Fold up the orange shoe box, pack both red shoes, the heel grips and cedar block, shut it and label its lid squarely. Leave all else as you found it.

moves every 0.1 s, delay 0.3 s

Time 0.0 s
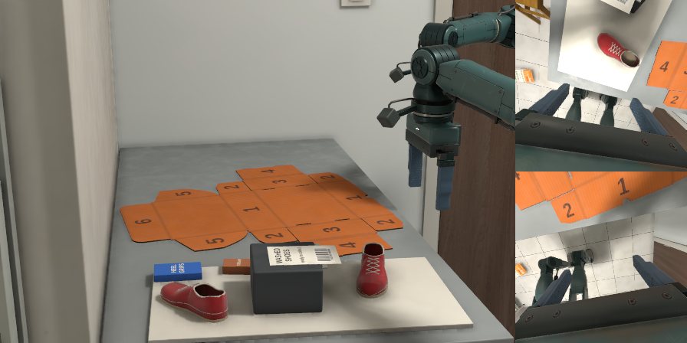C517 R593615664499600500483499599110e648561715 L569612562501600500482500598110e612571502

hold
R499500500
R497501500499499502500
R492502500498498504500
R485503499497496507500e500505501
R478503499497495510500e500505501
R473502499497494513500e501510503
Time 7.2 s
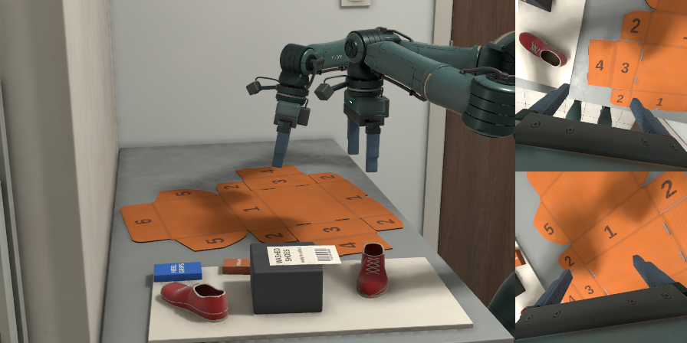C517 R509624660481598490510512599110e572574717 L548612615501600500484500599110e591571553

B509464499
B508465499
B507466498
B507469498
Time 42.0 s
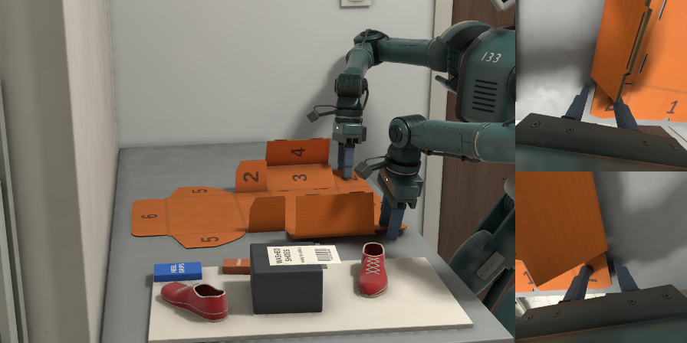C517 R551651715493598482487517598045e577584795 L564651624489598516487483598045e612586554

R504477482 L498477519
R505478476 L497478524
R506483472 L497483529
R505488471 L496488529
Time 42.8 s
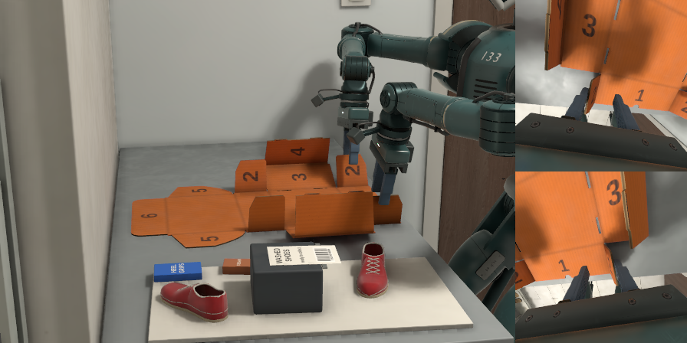C517 R553638699494598482487517598045e567579785 L562638639489598515487483598045e599581561

R504513476 L497513524506500501500
R504518479498500500500 L497518521e487509513
R503521485 L498521515e489507511
R502520491 L499521509
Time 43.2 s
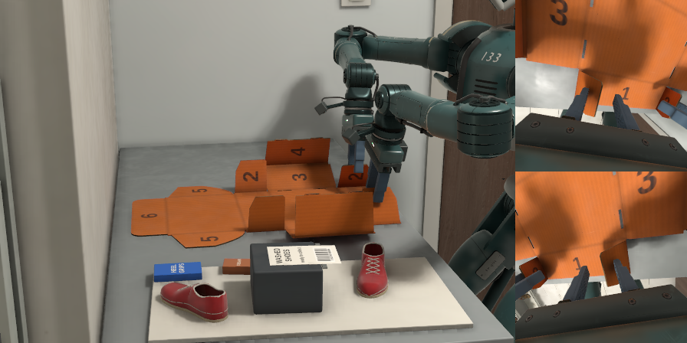C517 R555641688495597476488523596045e562579777 L561641650488597521487477596045e592584567

R501513496 L499513504
R500505499
hold
R500501500
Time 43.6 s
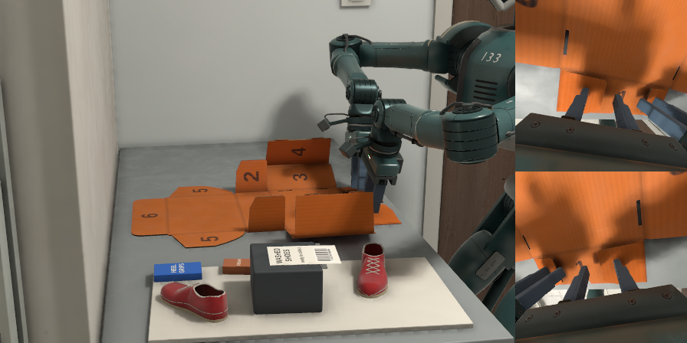C517 R556649682495597475488524596045e558584770 L560650656488597522487477596045e587588572

R500498502 L500499499
R498486510503500500500 L500486491497501499500
R495474520507501501500 L501474480493501499500
R493477532511501502500 L503476468489500499500
R493488539513500503479 L505488461487500499515
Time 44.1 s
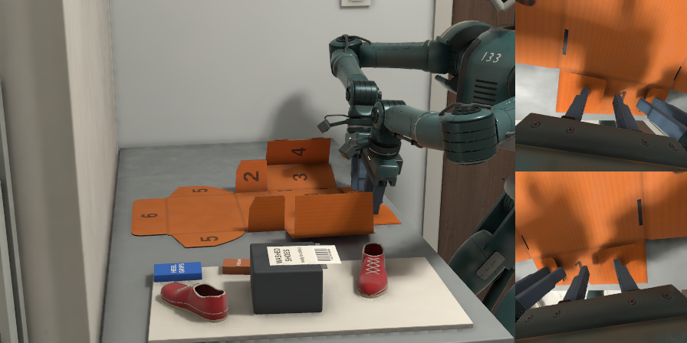C517 R556648683495597476488523596045e558585770 L560649655489597522487477596045e587588572

R494495531509500508500 L502494471490500503500
R495496517505501515500 L500495485493500508500
R496496509503501518500 L499495493494499511500
R496497506502500517476 L499495494495499511500
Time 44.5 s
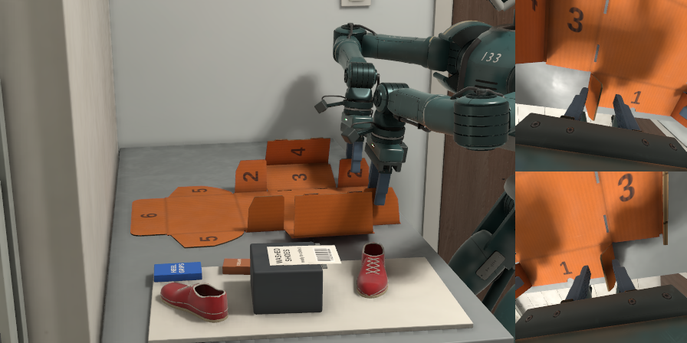C517 R553640697491599491488508599036e561578775 L561641642490599506488492599051e590581568

R497498504501500511500 L498495494495499511500
R498499501501500502500 L497495495496500511500
R495498499502500492500e499494497 L491496496497500510500
R492497498503500485500 L485498496498500508500
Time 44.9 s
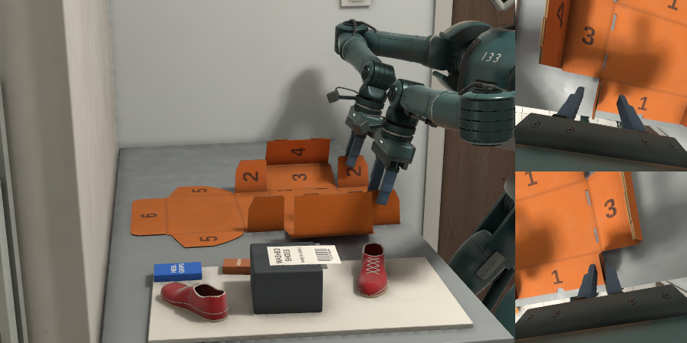C517 R552639701468594495487501599011e562576777 L561639638474597499488498599060e592579567

R490497498502500481500 L481499497499500507500
R490497498502500480500 L481499498499500507500
R489498498503500480500 L481498498499500507500
R489500498503500479500 L481498498499500507500
